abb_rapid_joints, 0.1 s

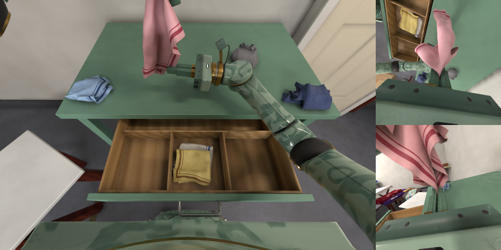R joints 55 18 -41 87 -76 54 -87, 579 51 894, 9 99 7, 100 -9 0, 2. L joints 117 12 -62 72 149 -139 36, 571 28 1069, 3 -25 -97, 99 14 0, 3. Torso joints 172. Base. Head 0 60. Camera 213 0 1186, 50 0 -87, 0 -100 0
T_ROB_R: MoveAbsJ [55.4,18.2,-41.2,87.0,-76.2,54.4,-86.6], vmax, fine, tool0;
T_ROB_R: g_MoveTo 1.9;
T_ROB_L: MoveAbsJ [117.3,12.3,-61.5,72.3,149.4,-139.0,36.2], vmax, fine, tool0;
T_ROB_L: g_MoveTo 3.0;
Set_torso [172.0];
Set_base [0.0,0.0,0.0];
Set_head [0.1,60.0];

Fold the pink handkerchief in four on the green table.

T_ROB_R: g_MoveTo 0.1;
T_ROB_L: g_MoveTo 5.5;
